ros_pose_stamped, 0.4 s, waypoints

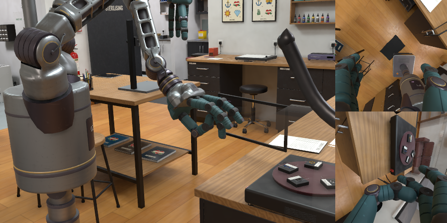R 634 -375 170, 52 -53 -67, 47 -48 74, 0, tips 0 42 162, 37 104 234, 0 34 234, -37 104 234. L 628 319 496, 0 0 -100, 0 -100 0, 202, tips 0 120 232, 37 -117 234, 0 -117 234, -37 -117 234. Camera 356 -1595 602, 9 96 -26, 99 -11 -4
right_pose: {position: {x: 0.6339, y: -0.3753, z: 0.1698}, orientation: {x: 0.847, y: 0.344, z: 0.152, w: 0.375}}
right_gripper: {position: 0.0000}
right_thumb: {thumb_x: 0.0000, thumb_y: 0.0416, thumb_z: 0.1615}
right_index: {index_x: 0.0368, index_y: 0.1040, index_z: 0.2343}
right_middle: {middle_x: 0.0000, middle_y: 0.0336, middle_z: 0.2343}
right_ring: {ring_x: -0.0368, ring_y: 0.1039, ring_z: 0.2344}
left_pose: {position: {x: 0.6277, y: 0.3192, z: 0.4963}, orientation: {x: -1.000, y: 0.000, z: 0.001, w: 0.000}}
left_gripper: {position: 0.2017}
left_thumb: {thumb_x: 0.0000, thumb_y: 0.1196, thumb_z: 0.2318}
left_index: {index_x: 0.0368, index_y: -0.1169, index_z: 0.2345}
left_middle: {middle_x: 0.0000, middle_y: -0.1169, middle_z: 0.2345}
left_ring: {ring_x: -0.0368, ring_y: -0.1169, ring_z: 0.2345}

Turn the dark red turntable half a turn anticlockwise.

finished: true
